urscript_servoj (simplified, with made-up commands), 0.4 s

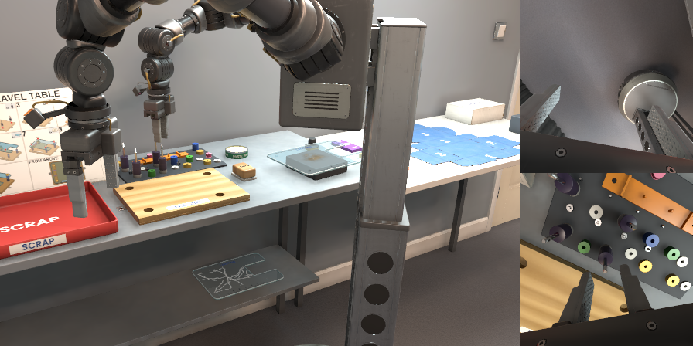R joints 94 27 -111 94 -71 2 -15, 542 -223 977, 0 0 -100, -15 -99 0, 33. L joints -31 120 17 118 -62 14 134, 396 494 1102, 0 0 -100, 0 -100 0, 110. Torso joints 843. Base. Camera 7 1233 1453, 14 -92 -36, -99 -16 2
right: servoj([1.6320, 0.4762, -1.9323, 1.6352, -1.2361, 0.0277, -0.2627])
right: rq_move(177)
left: servoj([-0.5357, 2.0951, 0.2887, 2.0679, -1.0899, 0.2490, 2.3449])
left: rq_move(0)
set_torso([0.843])
set_base([0.000, 0.000, 0.0000])

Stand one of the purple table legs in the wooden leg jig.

right: servoj([1.5820, 0.4646, -1.9468, 1.5947, -1.2016, -0.0012, -0.2915])
left: servoj([-0.5378, 2.0965, 0.2898, 2.0669, -1.0890, 0.2495, 2.3456])
set_base([0.000, 0.000, 0.0003])
